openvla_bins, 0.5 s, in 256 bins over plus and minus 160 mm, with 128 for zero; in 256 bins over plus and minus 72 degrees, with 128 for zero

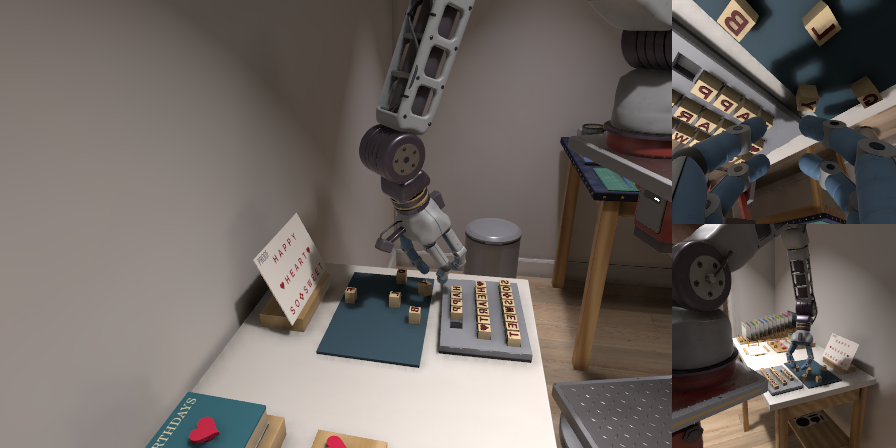R 185 74 847, 41 72 56, -55 -30 78, 26, tips 18 -21 147, 18 21 146, -18 21 147, -18 -21 147. Base. Camera 491, -6 -91 -40

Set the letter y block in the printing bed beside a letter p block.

122 127 142 128 138 134 53 128 128 128 128 128 128 128 128 128 128 128 128 128 128 128
